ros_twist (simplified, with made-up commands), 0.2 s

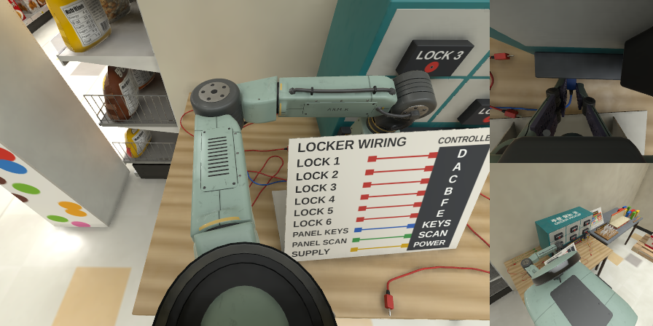R 643 -307 66, 26 1 -97, 1 -100 0, 16. Base. Head 0 53. Camera 229 0 566, 60 0 -80, 0 -100 0

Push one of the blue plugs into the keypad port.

twist: {linear: {x: -0.017, y: 0.000, z: 0.013}, angular: {x: 0.03, y: 0.11, z: 0.02}}
gripper: {position: 0.000}
cmd_vel: {linear: {x: 0.000, y: 0.000}, angular: {z: 0.00}}
head: {pan: 0.00, tilt: 0.00}
